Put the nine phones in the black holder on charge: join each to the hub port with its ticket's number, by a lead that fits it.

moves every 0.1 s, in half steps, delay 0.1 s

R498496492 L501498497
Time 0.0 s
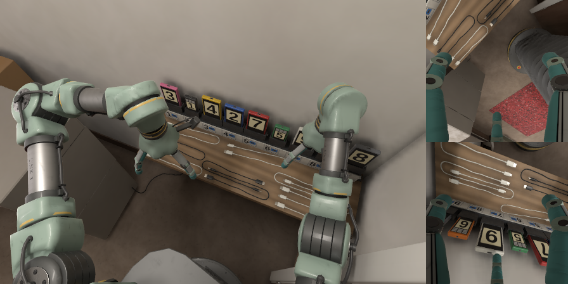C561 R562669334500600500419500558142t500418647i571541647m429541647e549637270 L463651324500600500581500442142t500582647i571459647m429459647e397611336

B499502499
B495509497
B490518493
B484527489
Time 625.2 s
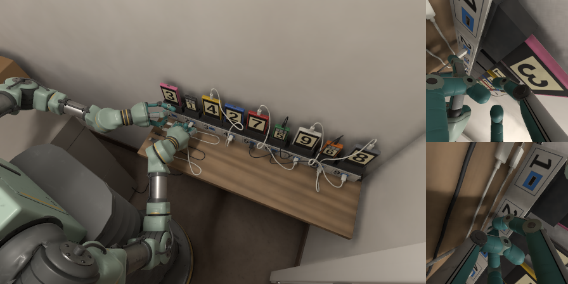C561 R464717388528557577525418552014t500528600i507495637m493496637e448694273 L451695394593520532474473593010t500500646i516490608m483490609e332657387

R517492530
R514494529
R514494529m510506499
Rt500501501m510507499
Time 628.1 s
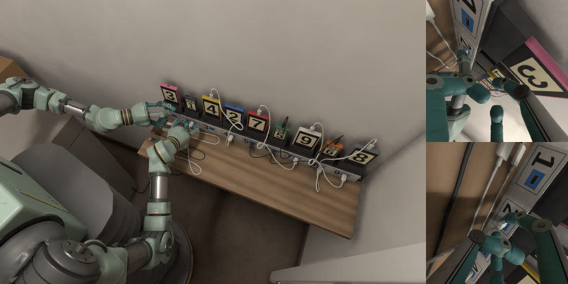C561 R465717388528557578525418551031t500528602i519510646m482510645e448694272 L451695395593520531474473593010t500500646i516490608m483490609e332657387

hold
Rm500500501
R499496498
R498492496i499501501
R497484493
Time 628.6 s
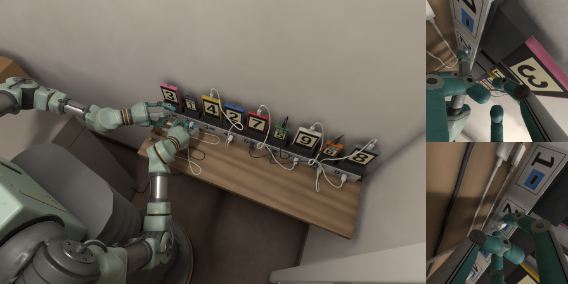C561 R465717388528557577525418551031t500528603i519510646m481510646e448694272 L451695395593520531474473593010t500500646i516490608m483490609e332657387

R496472487
R491464482500496500500
R488460479497490499500
R482468477496480497500e536498487 L497496495501500502500
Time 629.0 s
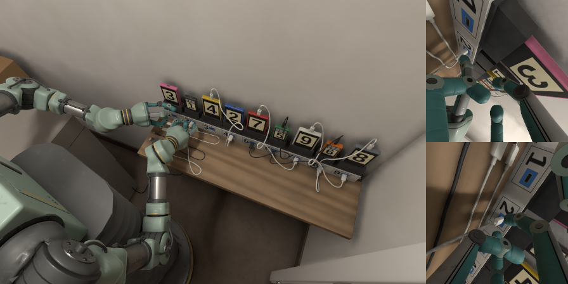C561 R464713386527557578525418551031t500529602i518511647m482510646e448695271 L451695395593520531474473593010t500500646i516490608m483490609e332657387

R478478477494470496500e557494484 L493498490504504503500
R475490476493462495500 L485500483511508508500
R473496477491456495500 L476502474517514512500
R472500478490454494500 L467502465524520517500
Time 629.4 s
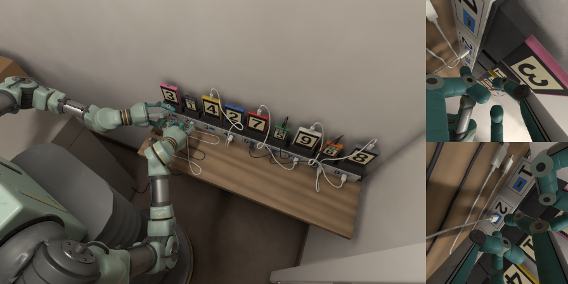C561 R460710383516559579514419557031t500529602i518511647m482510646e457693268 L450695393593522530477469593010t500500646i516490608m483490609e330656388

R472500478490452494500 L459502460529524519500
R472500478490452494500 L456504455531526523500
R472502478488452494500 L453504454532528525500
R474502479489452496500 L455504453532528525500
